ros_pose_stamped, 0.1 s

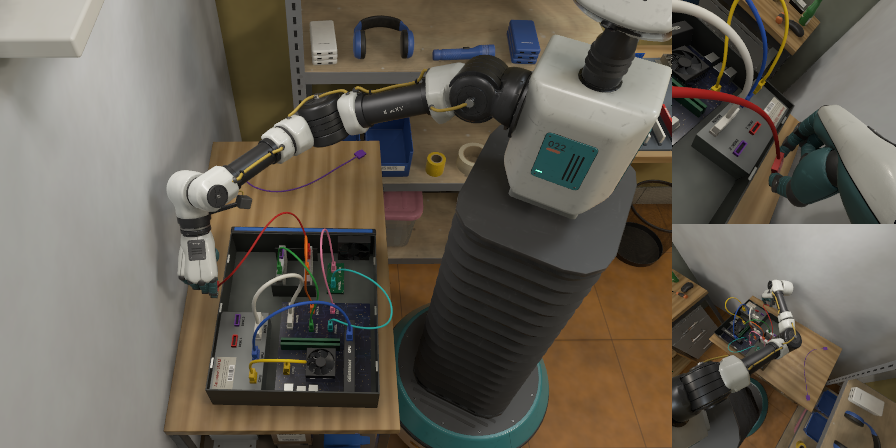R 438 -547 177, 0 0 -100, 83 56 0, 10, tips 13 29 124, 16 63 125, 6 45 63, -10 43 55, -22 42 50. Base. Camera 845 -34 1215, -52 -28 -81, -47 88 0
pose: {position: {x: 0.4383, y: -0.5468, z: 0.1768}, orientation: {x: -0.470, y: -0.883, z: 0.000, w: 0.002}}
gripper: {position: 0.0098}
thumb: {thumb_x: 0.0133, thumb_y: 0.0295, thumb_z: 0.1244}
index: {index_x: 0.0161, index_y: 0.0633, index_z: 0.1252}
middle: {middle_x: 0.0063, middle_y: 0.0453, middle_z: 0.0626}
ring: {ring_x: -0.0098, ring_y: 0.0432, ring_z: 0.0553}
little: {little_x: -0.0217, little_y: 0.0420, little_z: 0.0503}
base: {forward: 0.0000, left: 0.0000, turn_left: 0.000}

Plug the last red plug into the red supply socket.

pose: {position: {x: 0.4362, y: -0.5476, z: 0.1775}, orientation: {x: -0.470, y: -0.882, z: -0.002, w: 0.000}}
gripper: {position: 0.0000}
thumb: {thumb_x: 0.0164, thumb_y: 0.0452, thumb_z: 0.1201}
index: {index_x: 0.0179, index_y: 0.0492, index_z: 0.1205}
middle: {middle_x: 0.0062, middle_y: 0.0451, middle_z: 0.0635}
ring: {ring_x: -0.0100, ring_y: 0.0434, ring_z: 0.0552}
little: {little_x: -0.0221, little_y: 0.0419, little_z: 0.0501}
base: {forward: 0.0081, left: 0.0054, turn_left: 0.052}
